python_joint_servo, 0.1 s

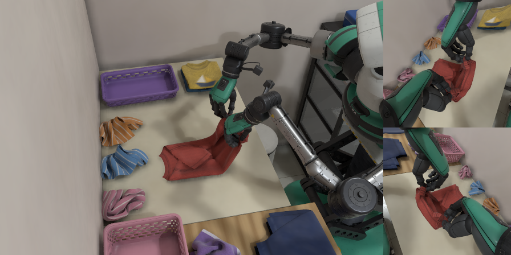R joints 91 50 -64 104 83 -82 23, 536 -132 909, -25 0 -97, 83 52 -21, 0, tips 17 43 122, 21 59 125, 4 59 124, -12 54 121, -28 56 110. L joints 89 27 -62 100 69 -87 35, 531 -9 907, -22 -1 -98, -83 53 18, 0, tips 16 -43 121, 21 -58 124, 4 -56 124, -12 -54 122, -28 -57 110. Torso joints 149. Base. Camera 852 790 1772, -14 -71 -69, -98 19 0
right.servo_j([1.595, 0.871, -1.111, 1.822, 1.450, -1.431, 0.398])
right.gripper.move(0.000)
right.move_thumb(0.017, 0.043, 0.122)
right.move_index(0.021, 0.059, 0.125)
right.move_middle(0.004, 0.059, 0.124)
right.move_ring(-0.012, 0.054, 0.121)
right.move_little(-0.028, 0.056, 0.110)
left.servo_j([1.547, 0.473, -1.076, 1.741, 1.201, -1.510, 0.618])
left.gripper.move(0.000)
left.move_thumb(0.016, -0.043, 0.121)
left.move_index(0.021, -0.058, 0.124)
left.move_middle(0.004, -0.056, 0.124)
left.move_ring(-0.012, -0.054, 0.122)
left.move_little(-0.028, -0.057, 0.110)
torso.move(0.149)
base.move(0.000, 0.000, 0.000)

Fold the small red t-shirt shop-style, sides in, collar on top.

right.servo_j([1.594, 0.865, -1.113, 1.810, 1.450, -1.430, 0.391])
right.move_thumb(0.017, 0.056, 0.117)
right.move_index(0.021, 0.048, 0.121)
right.move_middle(0.005, 0.055, 0.123)
right.move_ring(-0.012, 0.054, 0.122)
left.servo_j([1.546, 0.470, -1.078, 1.729, 1.201, -1.507, 0.611])
left.move_thumb(0.017, -0.053, 0.117)
left.move_index(0.020, -0.050, 0.121)
left.move_middle(0.004, -0.055, 0.123)
base.move(0.005, 0.000, 0.000)
